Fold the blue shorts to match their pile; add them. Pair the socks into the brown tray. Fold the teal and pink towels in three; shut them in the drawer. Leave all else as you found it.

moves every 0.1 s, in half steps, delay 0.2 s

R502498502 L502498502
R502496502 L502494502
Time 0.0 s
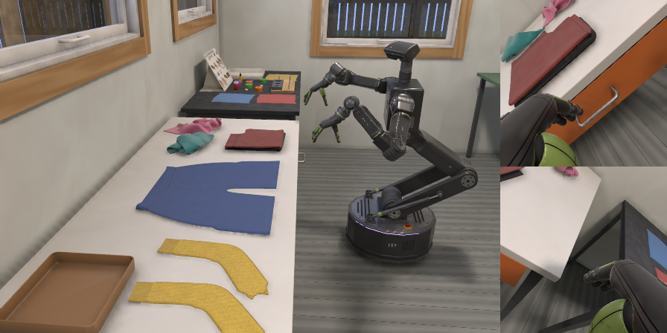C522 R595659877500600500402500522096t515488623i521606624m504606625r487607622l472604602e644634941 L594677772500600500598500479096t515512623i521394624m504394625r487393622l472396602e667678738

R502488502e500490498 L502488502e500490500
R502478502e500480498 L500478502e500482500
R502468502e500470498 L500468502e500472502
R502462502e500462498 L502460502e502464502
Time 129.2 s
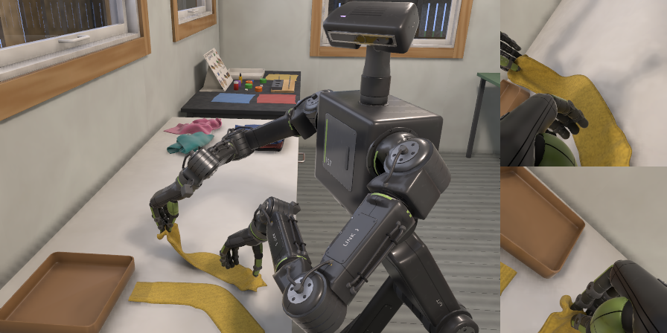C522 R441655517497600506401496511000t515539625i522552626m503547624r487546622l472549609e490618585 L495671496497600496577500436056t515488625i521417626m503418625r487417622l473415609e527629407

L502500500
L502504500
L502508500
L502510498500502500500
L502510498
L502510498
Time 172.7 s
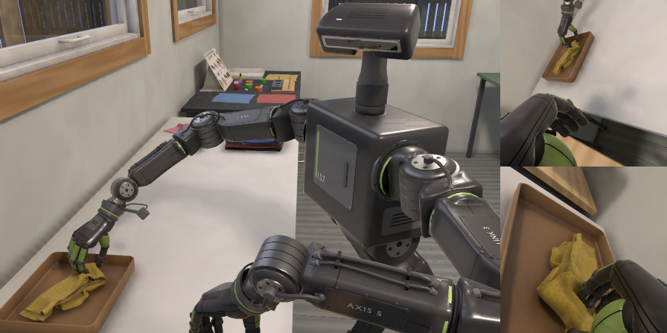C522 R394675500484599495443486419036t514521624i521572625m504571625r487568621l472571609e469598563 L491630386496600496569500428063t515492624i521414625m504414625r487414622l472412609e579586346

R505494503t500501500
R505484503
R505472503
R505466503
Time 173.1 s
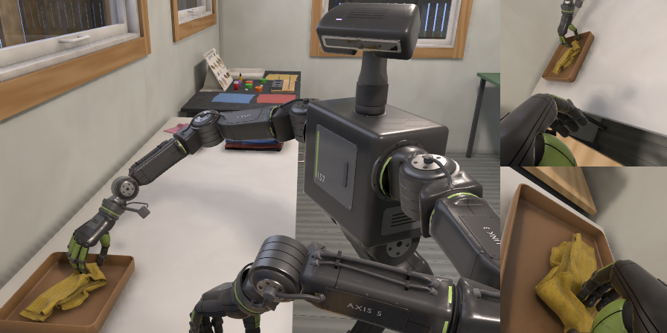C522 R394674500484599495443486419035t515522624i521571626m504571626r487572621l472574609e470597563 L491630386496600496569500428063t515492624i521414625m504414625r487414622l472412609e579586346

R503466503e499474506
R505466503
R505462505
R514444509503496495500
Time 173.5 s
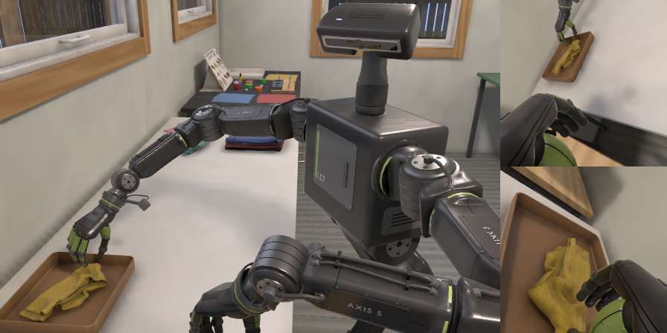C522 R394668501484599495443486419034t515522624i521571626m504571626r487572621l472574609e470593566 L491630386496600496569500428063t515492624i521414625m504414625r487414622l472412609e579586346

R522424516506494492500
R526414517508492490500
R527416519508490488500
R527414519508490488500e511462514
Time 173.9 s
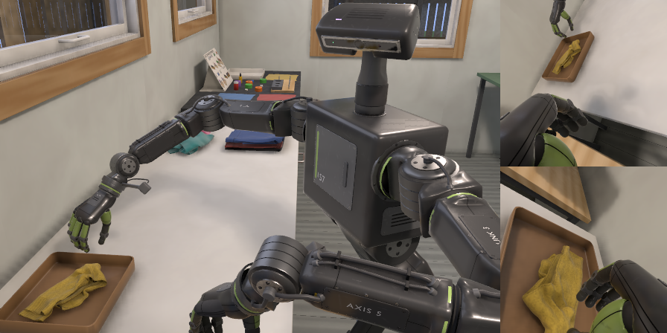C522 R397656503486599497444490418034t515522624i521571626m504571626r487572621l472574609e472586570 L491630386496600496569500428063t515492624i521414625m504414625r487414622l472412609e579586346

R524420517508490490500e509464510
R516450509e503480503
R507484503e500496500
R502498502500500498500e500498498
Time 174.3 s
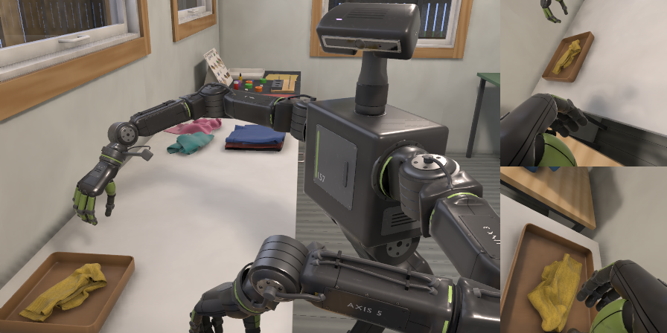C522 R402638507494600502450499413034t515522624i521571626m504571626r487572621l472574609e474578574 L491630386496600496569500428063t515492624i521414625m504414625r487414622l472412609e579586346

hold
hold
hold
B497495497
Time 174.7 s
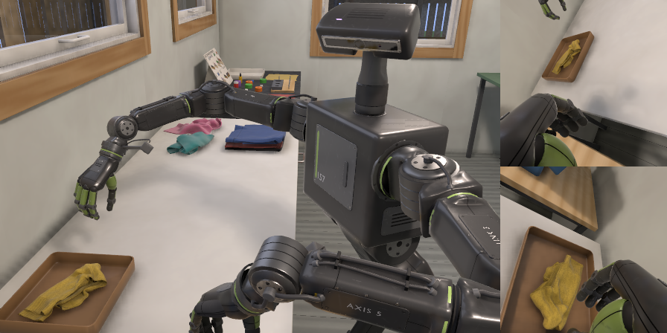C522 R403637508495600502450500413034t515522624i521571626m504571626r487572621l472574609e475577574 L491630386497600496569500428063t515492624i521414625m504414625r487414622l472412609e579586346

B493486492
B487476486
B481467481
B477458476
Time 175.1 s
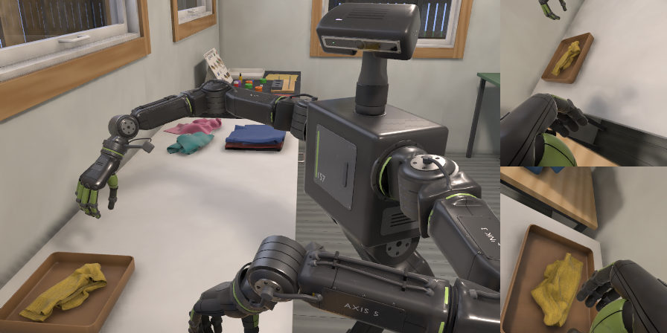C522 R404636511495600503450500414034t515522624i521571626m504571626r487572621l472574609e476577578 L491631388496600497568500427063t515492624i521414625m504414625r487414622l472412609e578586349

B473452472
B470448469
B468444467
B468443466
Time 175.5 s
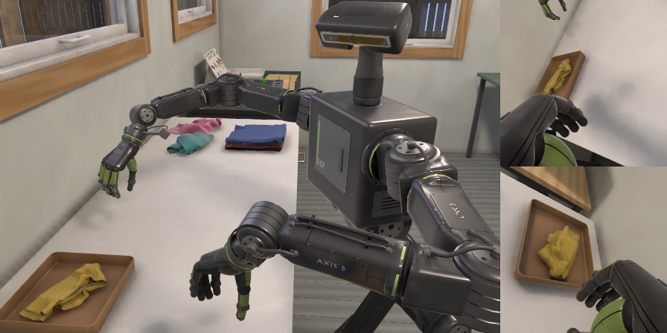C522 R410637543496600503444500417034t515522624i521571626m504571626r487572621l472574609e487577604 L488630415496600497563500422063t515492624i521414625m504414625r487414622l472412609e572586367

B468444467
B470447469
B472451471
B475457474
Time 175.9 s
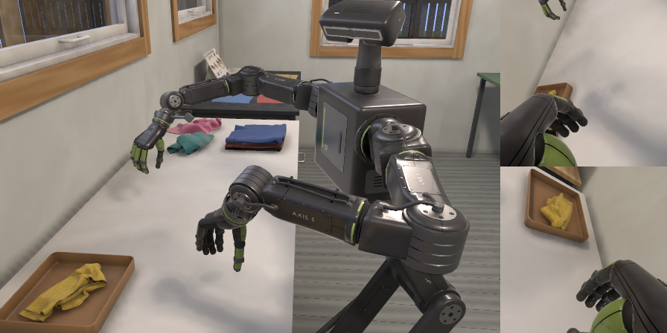C522 R422637587496600503436500424034t515522624i521571626m504571626r487572621l472574609e504577639 L487630451496600497555500416063t515492624i521414625m504414625r487414622l472412609e566586395

B480464478
B485472484
B490482489
B495492495
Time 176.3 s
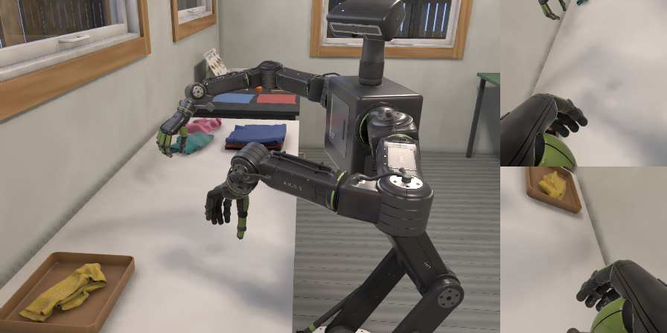C522 R435637621496600503430499429034t515522624i521571626m504571626r487572621l472574609e521577666 L489630480495600497548500412063t515492624i521414625m504414625r487414622l472412609e563586418

R501496494 B499497499
B500495500
B500489498
B499483497
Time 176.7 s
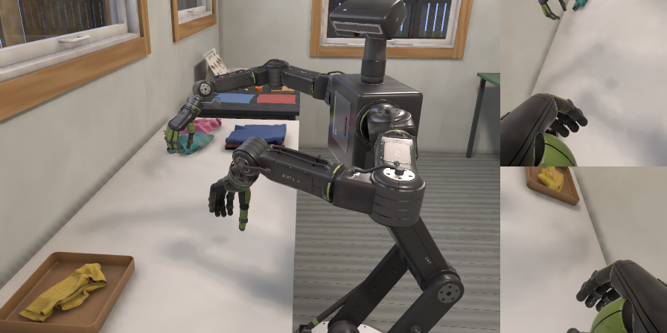C522 R438636628496600504428500430034t515522624i521571626m504571626r487572621l472574609e525577672 L489630487496600497546500411063t515492624i521414625m504414625r487414622l472412609e562586424

B499478497
B498474496
B498470495
B498465495
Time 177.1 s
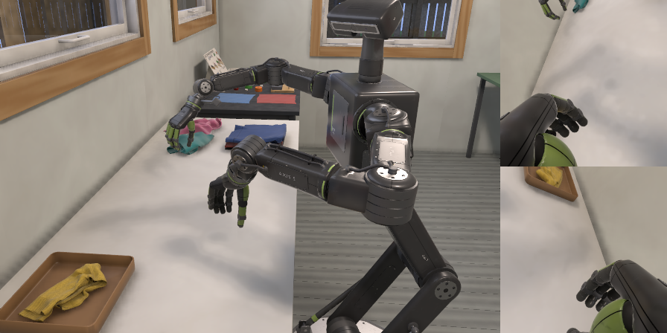C522 R439636636496600504428500431034t515522624i521571626m504571626r487572621l472574609e526577680 L489630494496600498545500411063t515492624i521414625m504414625r487414622l472412609e561586431

B497461494
B497457493
B497453493
B496449493
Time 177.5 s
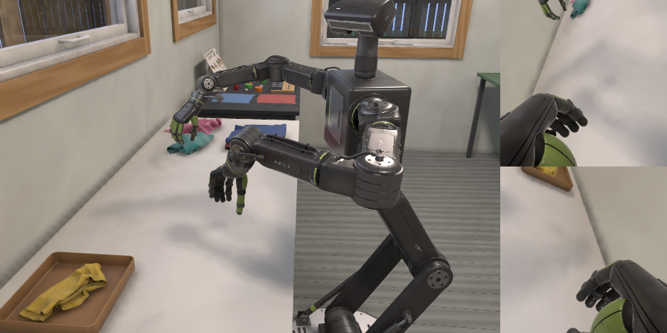C522 R440636653496600504427500432034t515522624i521571626m504571626r487572621l472574609e528577695 L488630510496600498544500410063t515492624i521414625m504414625r487414622l472412609e559586446

B496447492
B496444491
B495441491
B495438490
